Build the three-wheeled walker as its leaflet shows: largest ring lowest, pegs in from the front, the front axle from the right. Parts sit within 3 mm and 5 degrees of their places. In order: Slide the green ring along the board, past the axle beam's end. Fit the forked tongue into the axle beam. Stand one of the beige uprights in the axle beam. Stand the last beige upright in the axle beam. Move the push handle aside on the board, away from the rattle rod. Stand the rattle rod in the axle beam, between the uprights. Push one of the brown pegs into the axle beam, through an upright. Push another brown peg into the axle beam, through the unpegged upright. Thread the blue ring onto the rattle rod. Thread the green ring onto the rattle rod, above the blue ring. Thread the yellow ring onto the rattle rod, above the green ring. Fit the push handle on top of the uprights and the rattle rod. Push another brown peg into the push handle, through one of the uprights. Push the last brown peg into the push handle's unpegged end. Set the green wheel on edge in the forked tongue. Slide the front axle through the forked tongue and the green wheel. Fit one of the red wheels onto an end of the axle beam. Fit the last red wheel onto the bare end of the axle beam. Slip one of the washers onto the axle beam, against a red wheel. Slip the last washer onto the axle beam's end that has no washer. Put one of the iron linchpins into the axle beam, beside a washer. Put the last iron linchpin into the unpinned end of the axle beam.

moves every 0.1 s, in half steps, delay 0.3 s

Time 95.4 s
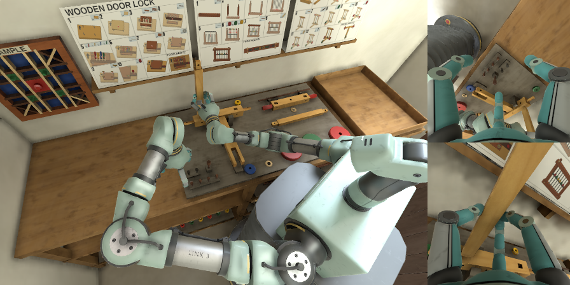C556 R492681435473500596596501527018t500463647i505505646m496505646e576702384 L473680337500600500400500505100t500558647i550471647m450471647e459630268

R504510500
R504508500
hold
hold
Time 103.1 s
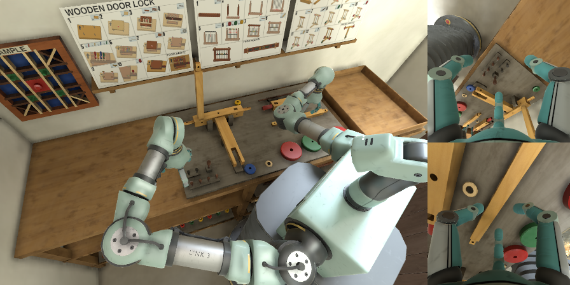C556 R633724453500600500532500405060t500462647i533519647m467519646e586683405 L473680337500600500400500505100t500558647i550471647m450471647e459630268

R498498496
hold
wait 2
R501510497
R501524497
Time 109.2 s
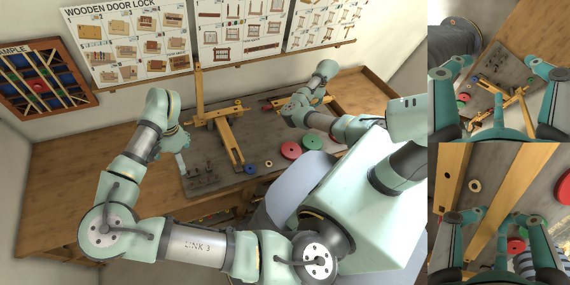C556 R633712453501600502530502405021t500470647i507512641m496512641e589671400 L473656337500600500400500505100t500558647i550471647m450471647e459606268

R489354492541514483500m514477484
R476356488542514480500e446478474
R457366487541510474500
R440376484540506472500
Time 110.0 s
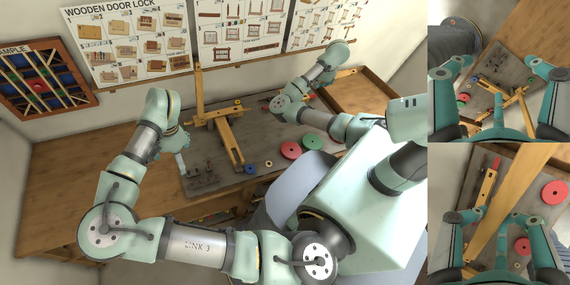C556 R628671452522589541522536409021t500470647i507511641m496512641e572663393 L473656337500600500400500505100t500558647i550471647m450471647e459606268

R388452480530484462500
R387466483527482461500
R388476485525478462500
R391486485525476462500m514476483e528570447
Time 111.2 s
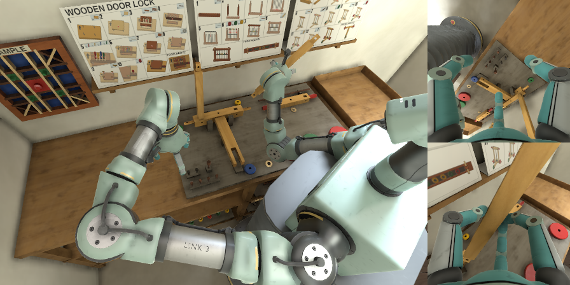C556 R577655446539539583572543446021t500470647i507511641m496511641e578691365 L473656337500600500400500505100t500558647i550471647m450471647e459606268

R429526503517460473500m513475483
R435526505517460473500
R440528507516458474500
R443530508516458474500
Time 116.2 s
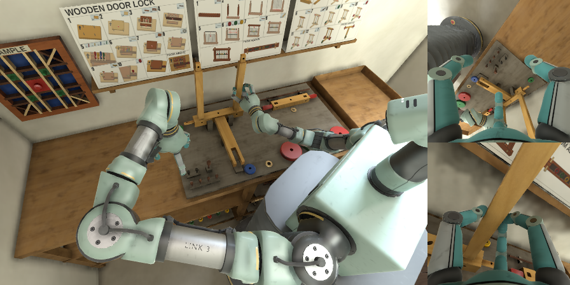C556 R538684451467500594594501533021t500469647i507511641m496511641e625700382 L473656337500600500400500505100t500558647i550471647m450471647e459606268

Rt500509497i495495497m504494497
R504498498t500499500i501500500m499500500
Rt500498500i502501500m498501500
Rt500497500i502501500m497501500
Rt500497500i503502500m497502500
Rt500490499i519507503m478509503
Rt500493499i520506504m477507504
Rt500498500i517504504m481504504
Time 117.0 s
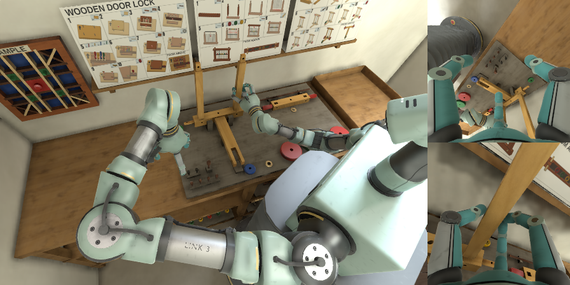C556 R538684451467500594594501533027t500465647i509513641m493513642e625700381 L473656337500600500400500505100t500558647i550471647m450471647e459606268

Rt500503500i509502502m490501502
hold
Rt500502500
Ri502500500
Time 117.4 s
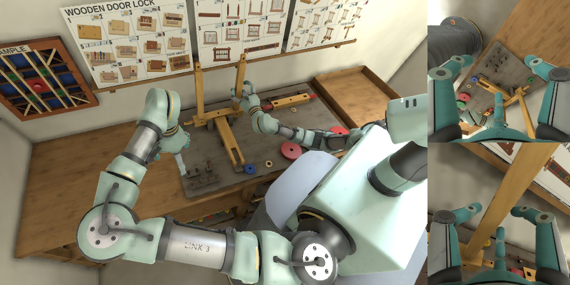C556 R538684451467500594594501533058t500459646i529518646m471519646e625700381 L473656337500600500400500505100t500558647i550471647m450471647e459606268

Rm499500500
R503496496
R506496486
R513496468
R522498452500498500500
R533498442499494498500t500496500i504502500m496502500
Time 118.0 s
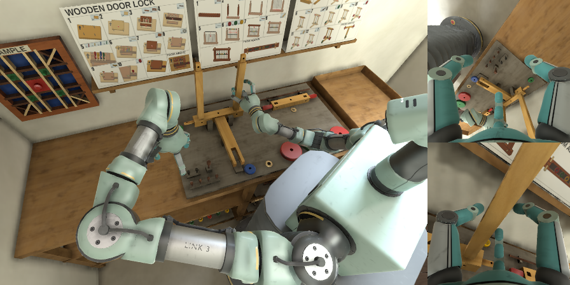C556 R538684451467500594594501533060t500462646i533519646m468519646e626700381 L473656337500600500400500505100t500558647i550471647m450471647e459606268

R545494452499486494500t500491500i508505500m492504500
R555492471500478491500
R566490497500468487500
R574490515501462484500
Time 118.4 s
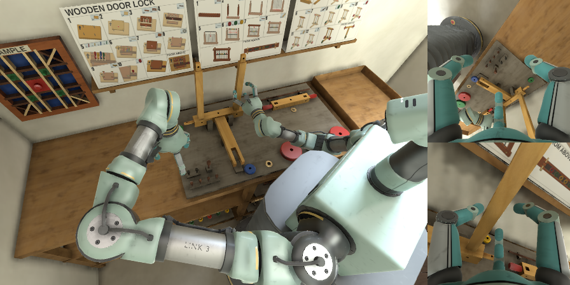C556 R542684444465501594594501535064t500460646i535520646m466520647e631702378 L473656337500600500400500505100t500558647i550471647m450471647e459606268

R581488530500456479500
R583490538500456478500
R587490545501456477500
R589492548502458474500
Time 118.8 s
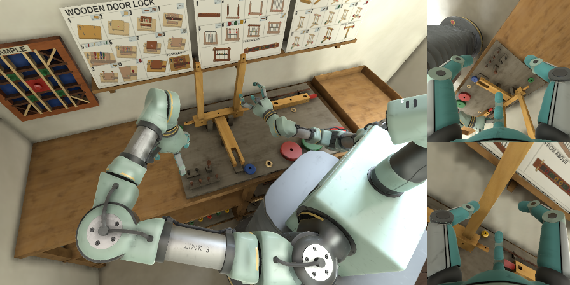C556 R551683443450504587586494550077t500453646i540524646m460523646e653691387 L473656337500600500400500505100t500558647i550471647m450471647e459606268

R592494553506458472500
R593496560506460469500
R594500566506460468500
R595502569506462465500
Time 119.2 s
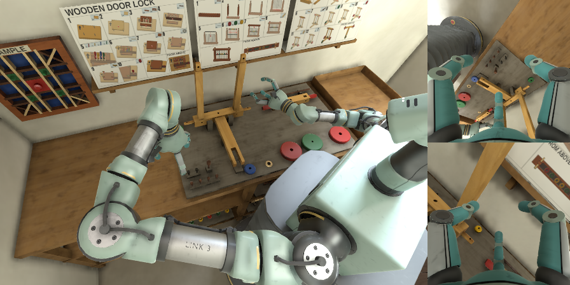C556 R564682450432511572570483569077t500453646i541524646m460523646e676667396 L473656337500600500400500505100t500558647i550471647m450471647e459606268

R595504572508464464500
R596508574507468462500
R595514572508470460500e510470502
R595516572507472458500
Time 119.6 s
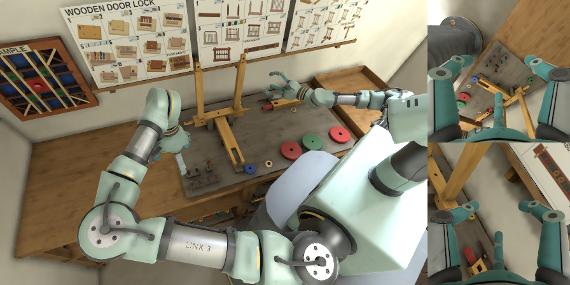C556 R579683461421521557550469581077t500453646i541524646m460523646e687647398 L473656337500600500400500505100t500558647i550471647m450471647e459606268

R592520571506474456500
R589524570505478454500
R584528564504480452500
R576532559503482453500
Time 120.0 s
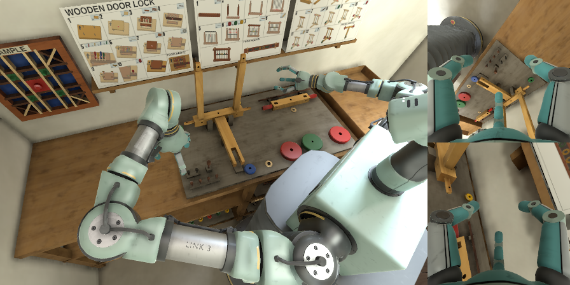C556 R593686473418536545528457586077t500453646i541524646m460523646e688643398 L473656337500600500400500505100t500558647i550471647m450471647e459606268

R570534551502486452500
R562538544499488451500
R553542536498490449500
R544546529496492450500
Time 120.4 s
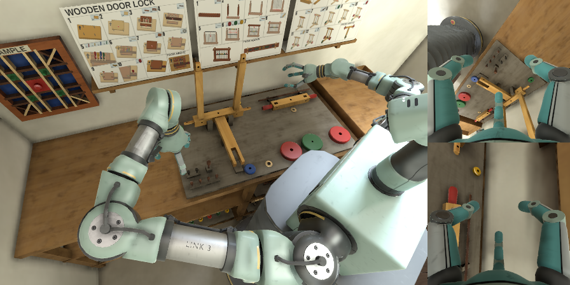C556 R606691484425555537506451587077t500453646i541524646m460523646e684644402 L473656337500600500400500505100t500558647i550471647m450471647e459606268

R536548517494494449500
R528550506494498449500
R518552495492500450500
R510556485490502451500
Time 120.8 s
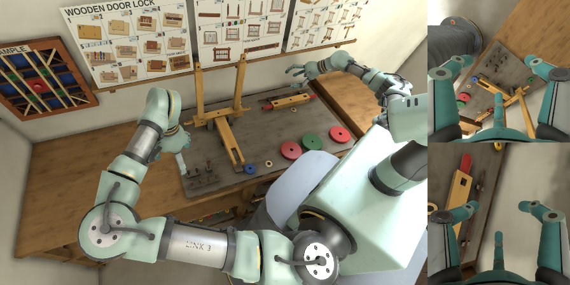C556 R615699490440574532488453587078t500453646i541524646m460523646e676646406 L473656337500600500400500505100t500558647i550471647m450471647e459606268

R500558475488502452500
R493560465488504452500
R487556459487506455500
R484552457489506458500
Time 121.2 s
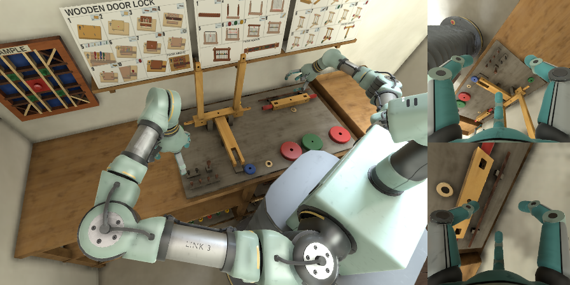C556 R619709489462589527475462589078t500453646i541524646m460523646e670647410 L473656337500600500400500505100t500558647i550471647m450471647e459606268

R488538464492504468500
R490526473495504478500
R496512484
hold
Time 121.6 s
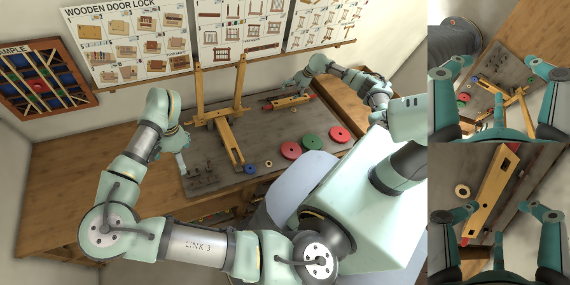C556 R618718483486597521470475592078t500453646i541524646m460523646e663650412 L473656337500600500400500505100t500558647i550471647m450471647e459606268

R500498496499500498500
R500496496
hold
hold
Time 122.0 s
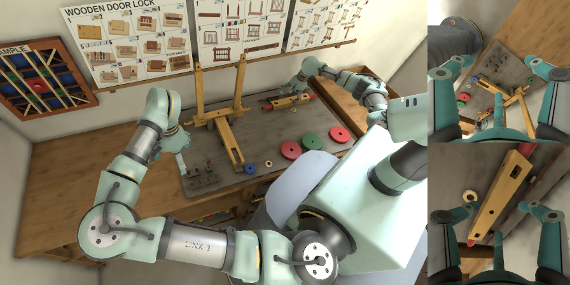C556 R617721481493598520470479593078t500453646i541524646m460523646e662651412 L473656337500600500400500505100t500558647i550471647m450471647e459606268

R499510498
R498524501
R495542503
R492552506
R493556508
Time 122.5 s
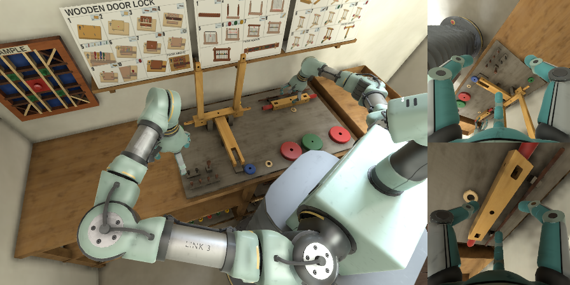C556 R617723481494598519469479593078t500453646i541524646m460523646e661652412 L473656337500600500400500505100t500558647i550471647m450471647e459606268

R495552507
R498542505
R498530501
R500516500
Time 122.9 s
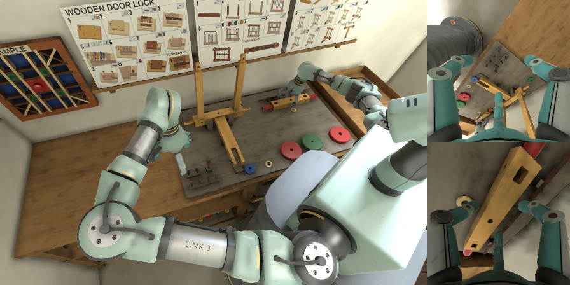C556 R616732483493598519469480593078t500453646i541524646m460523646e656656413 L473656337500600500400500505100t500558647i550471647m450471647e459606268

hold
hold
Rt500504500i497498500m504498500
Rt500505500i496497500
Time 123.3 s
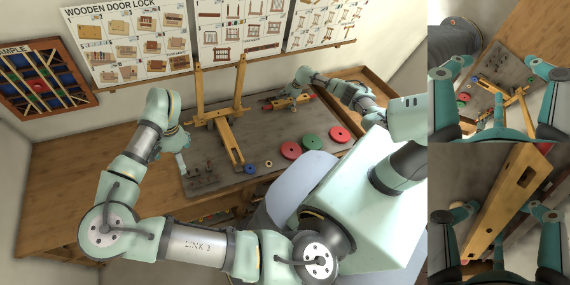C556 R616736484493598519469479593078t500453646i541524646m460523646e653659412 L473656337500600500400500505100t500558647i550471647m450471647e459606268

Rt500505500m504498500
Rt500505500i496498500m504497500
Rt500505500i496498500m504497500
Rt500505500i496498500m504497500
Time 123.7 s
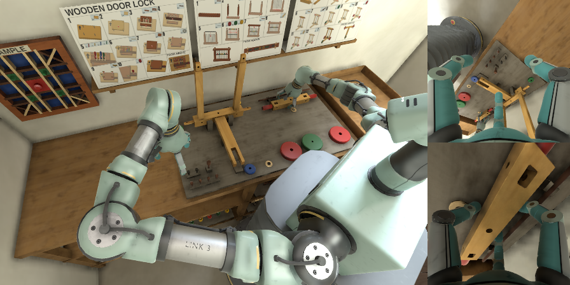C556 R616736484493598520469479593070t500458646i538522646m463522647e653659412 L473656337500600500400500505100t500558647i550471647m450471647e459606268

Rt500499500i496497500m504497500
Rt500499500m504497500
Ri496497500m504497500
R500496496i496497500m505497500
Rm505496500
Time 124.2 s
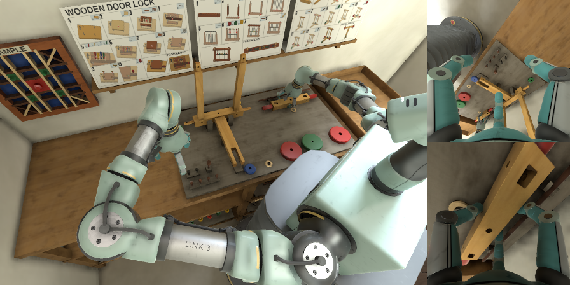C556 R616736484493598520469479593062t500459647i533520646m468519647e653659412 L473656337500600500400500505100t500558647i550471647m450471647e459606268

Ri496497500m505496500
Ri496497500m505496499
Ri496497500m505495499
Rt500501500i496496500m505495499
Ri496496500
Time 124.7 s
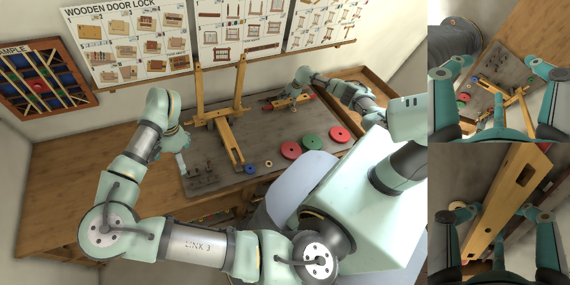C556 R616736484493598520469479593057t500459647i530518647m472518647e653659412 L473656337500600500400500505100t500558647i550471647m450471647e459606268

Rt500501500i495496500m505495500
Ri495496499m505495499
Ri494495499m506495499
Rt500501499i494495499m506495499
Rm506495499
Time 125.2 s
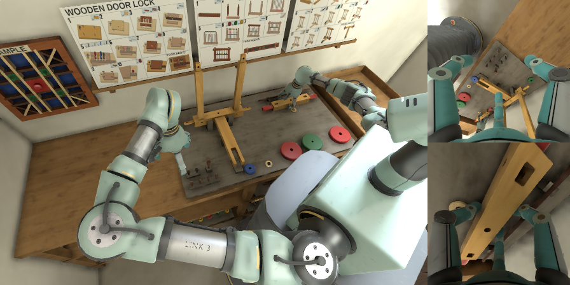C556 R616736484493598519469479593052t500457647i525516647m475516648e653659412 L473656337500600500400500505100t500558647i550471647m450471647e459606268

Rt500501500i499498499m506494499
Rt500501500m506494499
Rm506494499
Rt500501500m506494499
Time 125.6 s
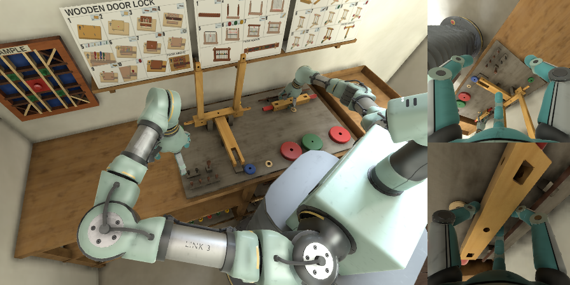C556 R616736484494598519469479593047t500455647i521514647m480514648e653659412 L473656337500600500400500505100t500558647i550471647m450471647e459606268

Rt500501500m506494499
Rt500501500m507493498
Rt500501500m507493498
Rt500501500m507493498
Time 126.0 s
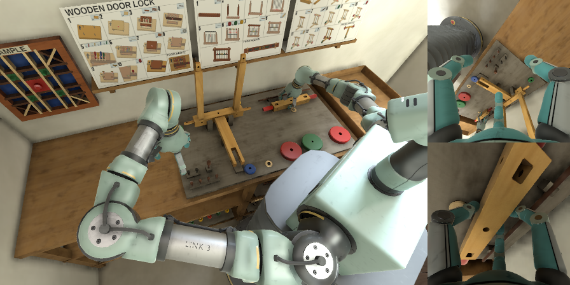C556 R616736484494598519469479593046t500454647i522513647m483513648e653659412 L473656337500600500400500505100t500558647i550471647m450471647e459606268

Rt500501500m507493498
Rt500501500m507492498
Rt500501500m507492498
Rt500500499m507492498
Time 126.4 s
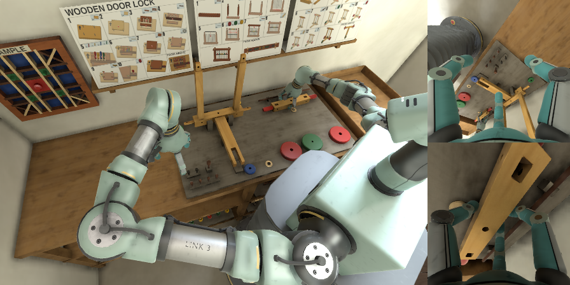C556 R616736484494598519469479593044t500452647i522513646m487511649e653659412 L473656337500600500400500505100t500558647i550471647m450471647e459606268

Rt500504499i496497498m507492495
Rt500512498i489493495m513489490
Rt500518498i483490492m518486486
Rt500519497i485492493m517486486
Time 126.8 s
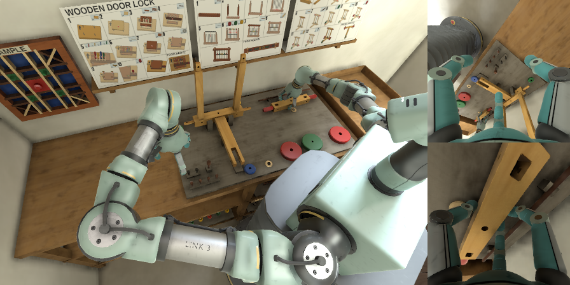C556 R616736484494598519469479593042t500450647i522513646m492508649e653659412 L473656337500600500400500505100t500558647i550471647m450471647e459606268

Rt500519497i492494496m512486490
Ri494494497m510486491
Ri492494496
Ri492494495
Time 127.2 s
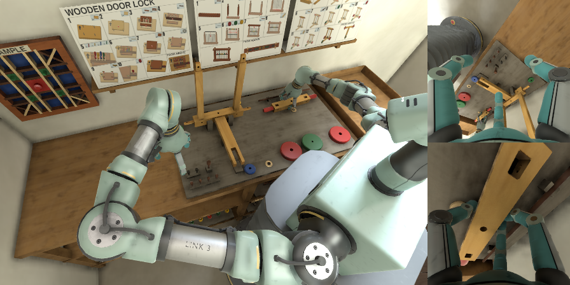C556 R616736484494598519469480593030t500451646i511508642m499507644e653659412 L473656337500600500400500505100t500558647i550471647m450471647e459606268

hold
hold
hold
Rm509485491
R498494496
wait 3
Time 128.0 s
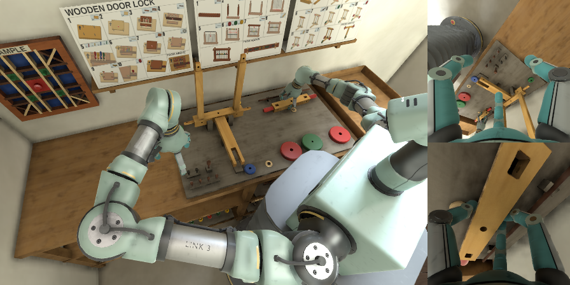C556 R616736484494598519469480593030t500451646i511507642m499507645e653659412 L473656337500600500400500505100t500558647i550471647m450471647e459606268

R501480493i493494495m508485491
R503464489
R505440484
R506428472499500498500
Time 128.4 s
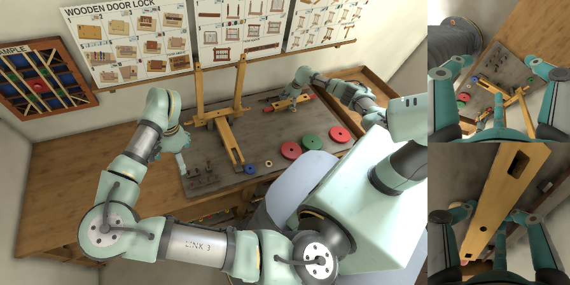C556 R615736484493598520469479593030t500451646i511507642m499507645e653658412 L473656337500600500400500505100t500558647i550471647m450471647e459606268

R507438440496500497500i493495496m507484492
R508460403491500496500
R509486371488500495500
R508500358488502495500
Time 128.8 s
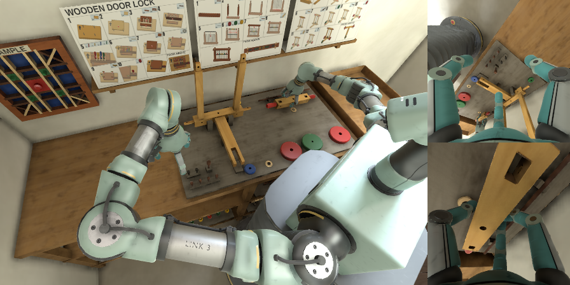C556 R616727480494598519469480593030t500451646i510507642m499507645e660654412 L473656337500600500400500505100t500558647i550471647m450471647e459606268

R508512353489502497500
R507522354490500498500
R507530363491500500500
R505532380
